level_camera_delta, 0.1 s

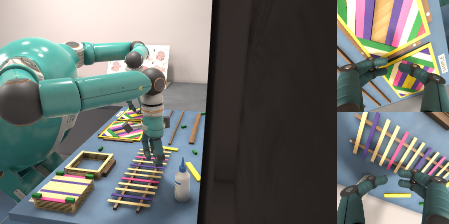R -39 401 681, 1 100 0, -34 0 94, 20, tips 0 -19 129, 12 18 131, -12 18 131. L -137 418 1134, 2 100 2, -72 0 69, 20, tips 0 20 130, 12 -18 131, -12 -18 131. Base. Camera 1272, 0 34 94, 100 0 0

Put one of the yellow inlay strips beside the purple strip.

R522510529500450500501t500500500i500499500m500500500 L540489544499483500501t500500500i500501500m500500500 B500500500
